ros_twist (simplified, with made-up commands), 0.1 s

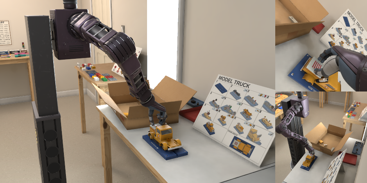R 337 -320 90, 0 0 -100, 100 2 0, 26, tips 13 20 105, 20 59 106, 5 59 105, -9 34 55, -18 33 50. Base. Camera -213 -1349 575, 39 88 -28, 91 -41 -1

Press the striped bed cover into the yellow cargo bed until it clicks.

twist: {linear: {x: 0.000, y: 0.000, z: 0.000}, angular: {x: 0.00, y: 0.00, z: 0.00}}
gripper: {position: 0.022}
thumb: {thumb_x: 0.000, thumb_y: 0.013, thumb_z: -0.009}
index: {index_x: 0.000, index_y: 0.001, index_z: -0.009}
middle: {middle_x: 0.000, middle_y: -0.001, middle_z: -0.015}
ring: {ring_x: 0.000, ring_y: 0.000, ring_z: 0.000}
little: {little_x: 0.000, little_y: 0.000, little_z: 0.000}
cmd_vel: {linear: {x: 0.000, y: 0.000}, angular: {z: 0.00}}
